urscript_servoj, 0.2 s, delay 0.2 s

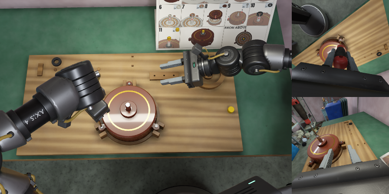R joints 89 38 -104 107 -10 4 -97, 564 -13 139, 23 89 -39, 97 -26 0, 46. L joints 135 30 -118 115 -70 32 109, 468 229 228, 0 -1 -100, 88 47 0, 33. Torso joints 696. Base. Camera 143 167 1088, 35 -10 -93, -27 -96 0
servoj([1.5548, 0.6566, -1.8106, 1.8738, -0.1762, 0.0619, -1.6906]) # right
rq_move(148) # right
servoj([2.3502, 0.5320, -2.0675, 2.0053, -1.2258, 0.5652, 1.8973]) # left
rq_move(179) # left
set_torso([0.696])
set_base([0.000, 0.000, 0.0000])

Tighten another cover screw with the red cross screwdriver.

servoj([1.5527, 0.6553, -1.8114, 1.8722, -0.1750, 0.0615, -1.6924]) # right
servoj([2.3594, 0.5216, -2.1061, 2.0152, -1.1851, 0.5574, 1.3833]) # left
rq_move(254) # left
set_torso([0.697])
set_base([0.000, 0.000, -0.0005])
